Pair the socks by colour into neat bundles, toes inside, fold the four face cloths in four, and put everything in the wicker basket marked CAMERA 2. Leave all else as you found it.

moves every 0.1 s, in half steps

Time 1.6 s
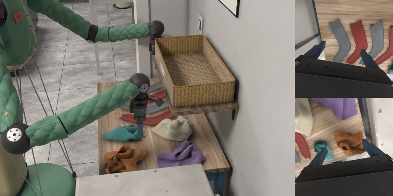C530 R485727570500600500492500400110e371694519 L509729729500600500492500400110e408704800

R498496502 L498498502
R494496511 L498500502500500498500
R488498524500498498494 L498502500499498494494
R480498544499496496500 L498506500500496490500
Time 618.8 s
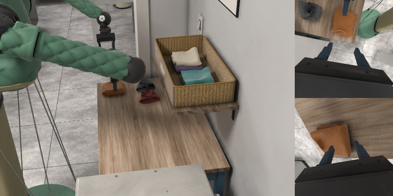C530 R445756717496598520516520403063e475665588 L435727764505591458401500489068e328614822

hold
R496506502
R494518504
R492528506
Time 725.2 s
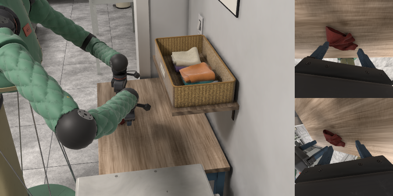C530 R468739612493582557509557419071e437650468 L460741652500600500485500401090e405703764

hold
hold
L500504512498500500497
L502508524494500500492
L506514538490500502500
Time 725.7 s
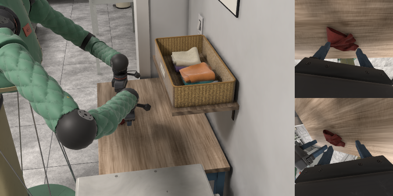C530 R469739612493582557509557419071e437650468 L460743654500600499485498401082e403703766

L508520546488500502494
L510524546486500502500
L508526540486500500495
L508528534486500500500e472488530
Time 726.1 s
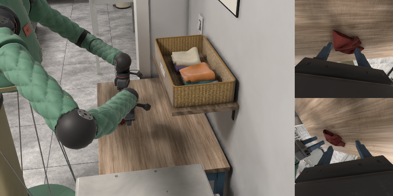C530 R468739612493582557509557419071e437650468 L462748663498599489485489402071e395700775

L506530532488500502495
L504532524488500502500
L502532520486500502496
L500532514488500502500
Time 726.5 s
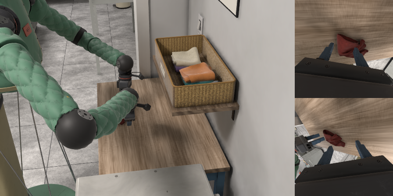C530 R469739612493582557509557419071e437650468 L464755668497598479486479403062e389699780

L500534508490500500500
L498540502494500500500
L498538502
L498532500
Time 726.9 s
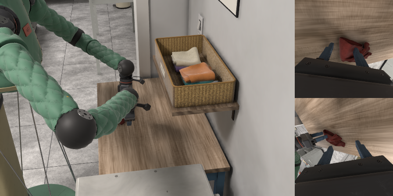C530 R468739612493582557509557419071e437650468 L464763669496597475486475404062e385701780

L498524500
L498512500
hold
hold
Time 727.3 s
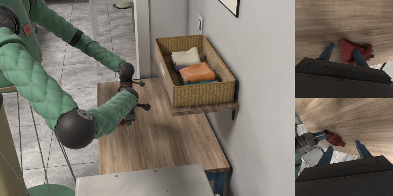C530 R468739612494582557509557419071e437650468 L464766669496597475485475404062e385702779

hold
L498502498494500500496
L498502496488500502488
L496504492482500502500
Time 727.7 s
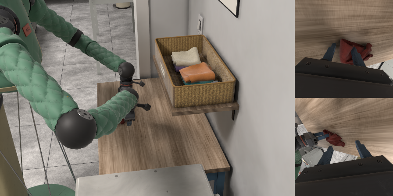C530 R468739612493582557509557419071e437650468 L464766669495596471486470406050e384702780

L496502490480500502492
L496504486478500502500
L496502486476500504494
L496506482474500504500
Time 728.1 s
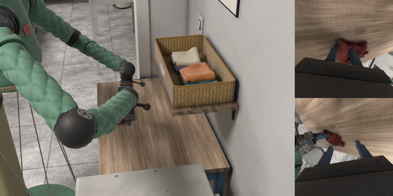C530 R468739612494582557509557418071e437650468 L463766668493590457487457411037e380702781

L498506484474500502494
L498508484474500502500
L496508484474500504496
L496508480474500504500
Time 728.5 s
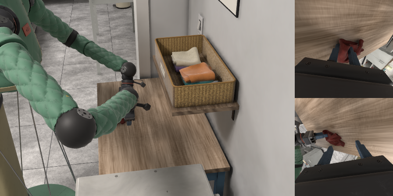C530 R468739612494582557509557418071e437650468 L463765667491582444488443419028e376702782

L496510482474500502493
L496510480478500502500
L496508484484500502490
L496508484488500500500
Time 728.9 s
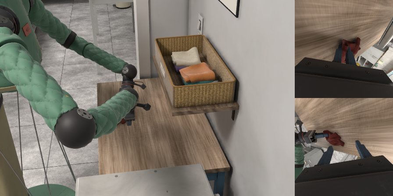C530 R468739612493582557509557418071e437650468 L463766665490574434489433426012e373704781

L498502492494500498494
hold
L498500496500500500495
L498498496500500500495
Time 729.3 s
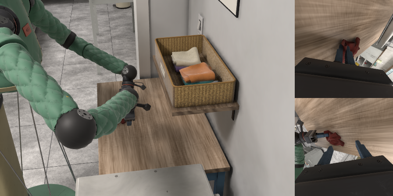C530 R468739612493582557509557419071e437650468 L463766664490573433489432428008e373705781

hold
hold
hold
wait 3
L496490498506500498500
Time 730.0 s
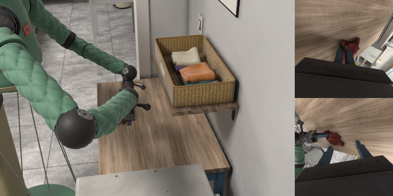C530 R468739612493582557509557419071e437650468 L463766664490573432489432428008e373705781

L496482494512500498500
L494472490520500496500
L494464486524500496500
L492460486526500496500
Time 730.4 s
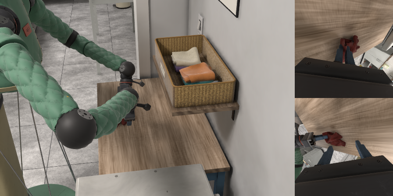C530 R469739612493582557509557418071e437650468 L462760662492582444488443419008e376703781

L494460488526502496500
L494462490526502496500
L494464490528500496500
L494466492528500496500
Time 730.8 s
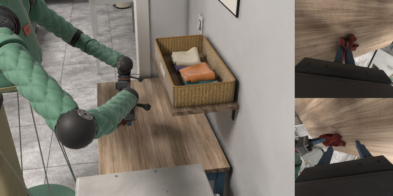C530 R469739612493582557509557419071e437650468 L461753659494592461486461409008e384701780

L496464494528500496500e552490482
L496462496526500496500
L498460500522500496500
L496460502520500498500
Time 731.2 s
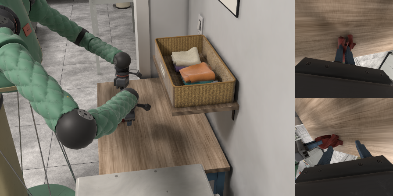C530 R469739612493582557509557419071e437650468 L461745659497597478486478404008e393699777

L498460504518500498500
L498460504518502498500
L498458506518502498500
L498456508518500498500
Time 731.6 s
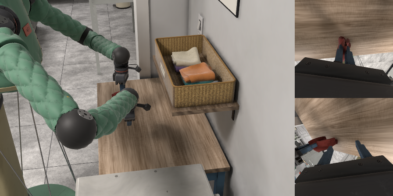C530 R469739612493582557509557419071e437650468 L461737659499600490485490402008e400697774

L498458510518500498500
L500464508514500498500
L500474508510500498500
L498484506506500498500
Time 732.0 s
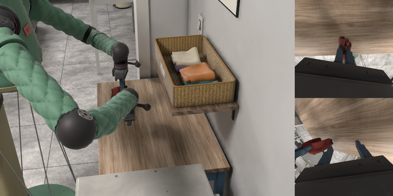C530 R469739612493582557509557419071e437650468 L461730661500600500485500401008e406695773

hold
hold
hold
hold
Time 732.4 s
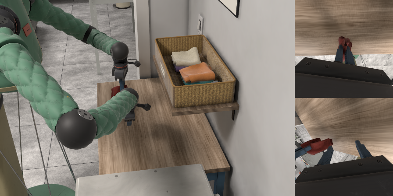C530 R468739612493582557509557419071e437650468 L461730661500600500485500401008e406694773

hold
hold
hold
hold
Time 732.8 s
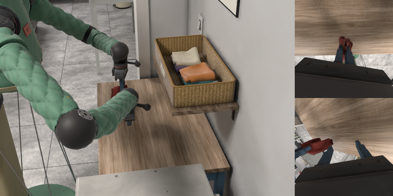C530 R469739612493582557509557419071e437650468 L461730661500600500485500401008e406695773

L498498502
hold
hold
hold
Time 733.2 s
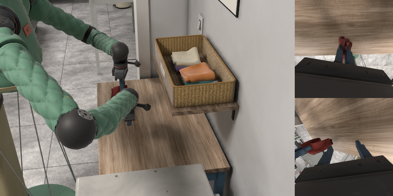C530 R469739612493582557509557419071e437650468 L461730661500600500485500401008e406695773

hold
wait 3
R496496494 L498502502
R494496486 L498506500
R494496478 L496510498
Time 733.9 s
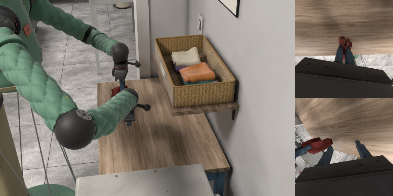C530 R468739610493582557509557419071e436649466 L461731661500600500485500401008e406695772

R492496474 L496512496
R492496472 L498514494
R492496472 L498514492
R494496472 L496514490504500500500
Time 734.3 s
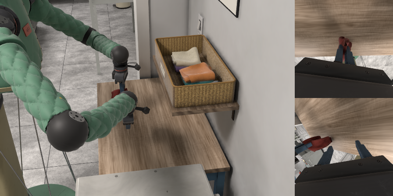C530 R467739604494582557509557419071e431647462 L461735659500600500485500401008e405696771

R494494474 L496516488506500498500
R494494474 L496516482508500498500
R494494476e490488488 L494516476508500498500
R494496478e494488492 L494514474510500498500
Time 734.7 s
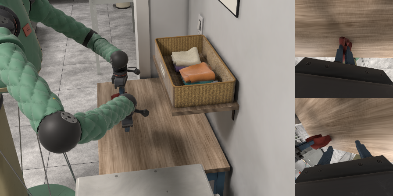C530 R466738598494582557509557419071e427645458 L460738655501600505485505401008e408699766

R496496478 L492516472510500498500
R494498480 L494514472508500498500
R494498482 L492514472506500500500
R494498484 L492512474504500500500e522506472
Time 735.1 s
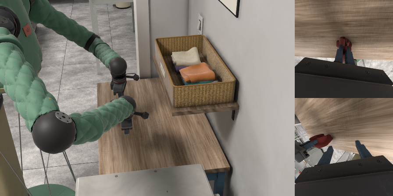C530 R466738593493582557509557419071e424643456 L459742649502599511485511402008e412703759

R494496484 L494512474504500498500e532490478
R494496486 L494512476e540480482
R494498488 L494510474502500500500e532488478
R496498490 L494510474e520504472
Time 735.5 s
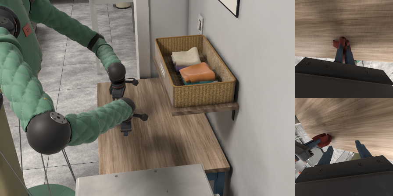C530 R465738590493582557509557419071e421641454 L458745643502599513485513402008e418700755

R498496492 L494510474
R498498492 L492512474496500500500
R498498494 L492510474492500500500
L494508480492500500500
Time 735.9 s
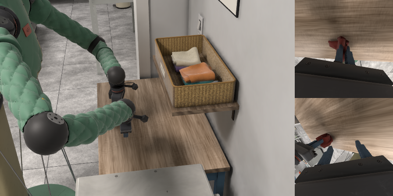C530 R465738588493582557509557419071e420641452 L457748637502599510485510402008e418703751

R498496500 L496506486494500500500
hold
hold
L498498502500500500500
hold
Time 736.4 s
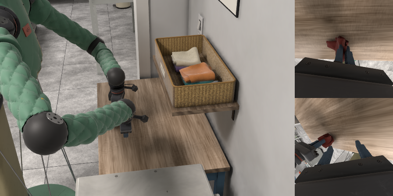C530 R465738587493582557509557419071e419641452 L457749635501600507485507401008e417704750

R496498502 L498496502
L498484504498500500500
L500470508494498500500
L500454510490496502500
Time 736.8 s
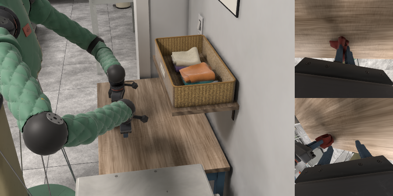C530 R465738587493582557509557419071e419641452 L457745636501600504486504401008e417704752

L500444512488494502500
L502436510486494502500
L502438508486494502500e504484518
L504436504486494502500
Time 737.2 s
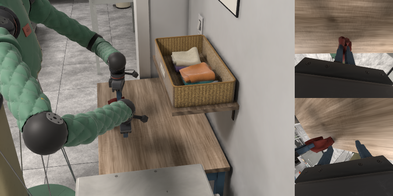C530 R465738587493582557509557419071e419641452 L458732637500600494490494401008e416701757

L504436502488492500500
L504436502488490500500
L504436502488490500500
L506438502488490500500
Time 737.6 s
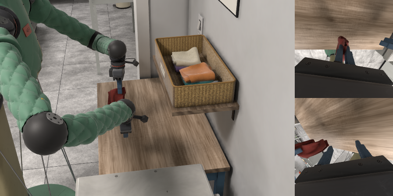C530 R465738587493582557509557419071e419641452 L460719637500599485497485401008e416699759

L508436502488490500500
L508436502488490500500
L508438502488490500500
L508438500488490500500
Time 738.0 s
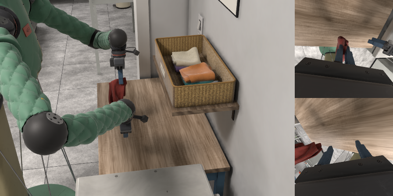C530 R465738587493582557509557419071e419641452 L462706637502597477504477403008e417697760

L508434500488490500500
L508438500490492500500
L508436500490492500500
L508436500490494500500
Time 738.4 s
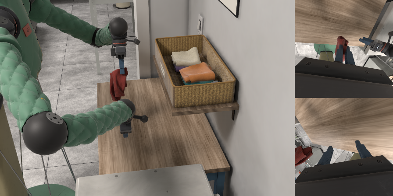C530 R465738587493582557509557419071e419641452 L464693637503595470510470405008e420695759

L508436498492498500500
L508436494492500500500e532466500
L508434490492500498500e542442512
L508436490492500498500e540446508
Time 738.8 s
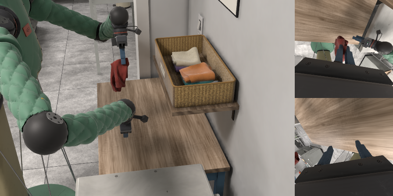C530 R465738587493582557509557419071e419641452 L466679635504594465510465407008e427687760

L508436488492500500500e534468492
L508436486492500500500
L508434484492500500500
L508438482492500500500
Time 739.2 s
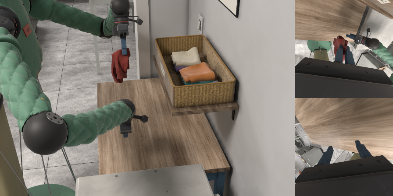C530 R465738587493582557509557419071e419641452 L469666632504591460510460409008e434681757

L510440482494500500500
L510438482494500498500
L512438480492498498500
L512440480492498498500
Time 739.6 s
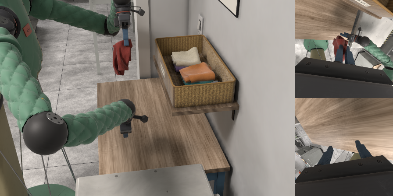C530 R465738587493582557509557419071e419641452 L472654627505589456510455411008e441676752

L512444480492500500500
L514444478492500500500
L516444478492500498500
L516444478494498496500
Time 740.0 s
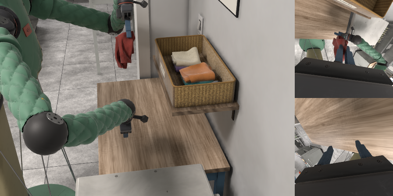C530 R465738587493582557509557419071e419641452 L476642622506587451510451413008e447671747

L518444476496498494500e534450484
L522446474500496494500e538428494
L526440474500496494500e538430484
L528444470500496494500
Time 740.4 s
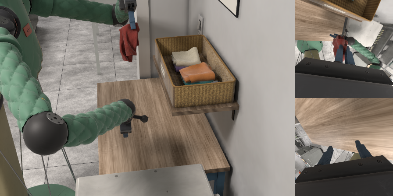C530 R465738587493582557509557419071e419641452 L481631616510587452510451414008e455658743

L530446468498496492500
L532452468500496492500
L534458470500496492500
L536470470500496492500
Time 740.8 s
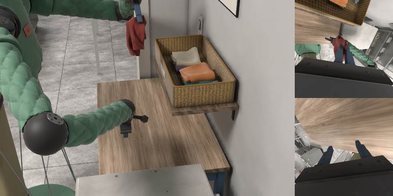C530 R465738587493582557509557419071e419641452 L489622609516586452509451414008e461649736

L538482472500496494500
L540490474500498496500
L548494476502498498500
L554496476
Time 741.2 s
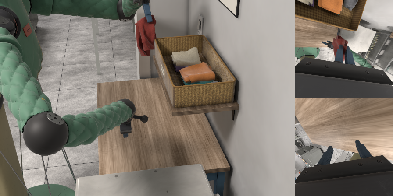C530 R465738587493582557509557419071e419641452 L499621603519587454510452413008e465645729

L560496476502500500500
L564496478504500498500
L566496478
L564496480502498500500
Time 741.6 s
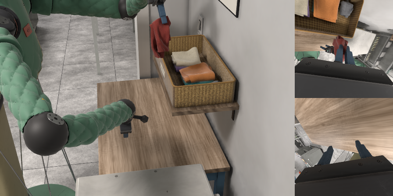C530 R465738587493582557509557419071e419641452 L514621598519588456510454412008e468641722

L562496480502498500500
L560496482504500498500
L554498482504500498500
L548496482504500500500
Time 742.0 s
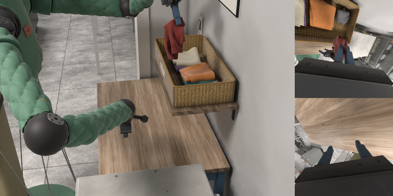C530 R465738587493582557509557419071e419641452 L527621593518589459510457410008e471637715

L540496484504500500500
L532504484508500502500
L526516486512500506500
L518536486516502510500
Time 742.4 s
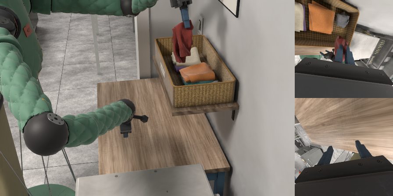C530 R465738587493582557509557419071e419641452 L534623589515593465510464407008e473632707

L514554490518502510500
L508554492516502510500
L504540496510502506500
L500518500506502502500
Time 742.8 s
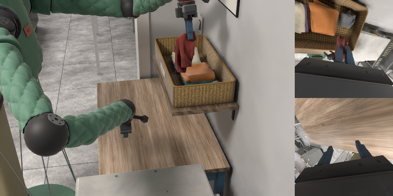C530 R465738587493582557509557419071e419641452 L536634587508596474511474404008e473633702

hold
L496494502500500500500
hold
hold
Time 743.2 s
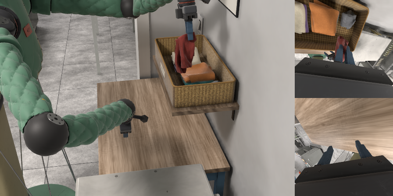C530 R465738587493582557509557419071e419641452 L536634587508596475510474404008e473633701

hold
hold
hold
Le504484492
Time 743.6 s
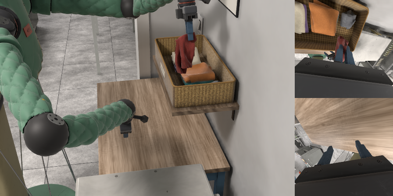C530 R465738587493582557509557419071e419641452 L536634587508596475510474404008e474633701

L496496502e504462508
Le506442512
Le504430518
Le502430516
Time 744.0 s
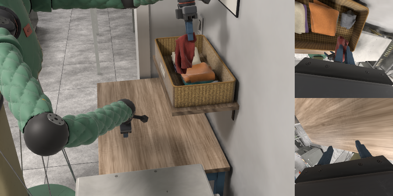C530 R465738587493582557509557419071e419641452 L536634587508596475510474404008e474621707

Le502432508
Le500432502
Le498434502
Le498434496
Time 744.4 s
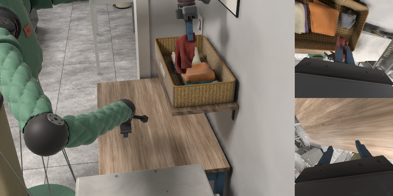C530 R465738587493582557509557419071e419641452 L536634587508596475510474404008e473606711

Le496434494
Le498456488
hold
hold
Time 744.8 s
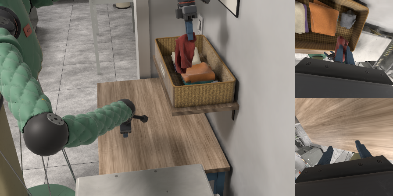C530 R465738587493582557509557419071e419641452 L536634587508596475510474404008e472595713

hold
hold
L496498502502500500500
L496508502504500502500
